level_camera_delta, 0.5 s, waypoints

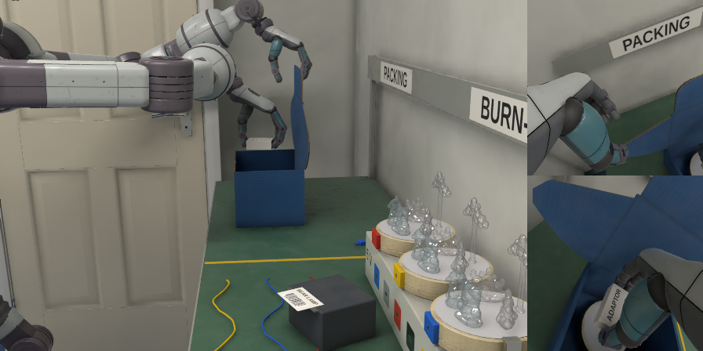R -18 340 1711, 0 100 0, 99 0 -14, 70, tips 22 13 154, 30 103 155, 6 103 155. L 78 171 1886, 2 97 -26, -100 1 -4, 46, tips 21 -25 153, 29 -91 154, 6 -91 154. Base. Camera 538, -1 25 97, 100 2 0

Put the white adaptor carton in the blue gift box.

R507580500500497500485t500509500i500494500m500496499 L500500501500500500501t500500500i500501500m500500500 B500500500
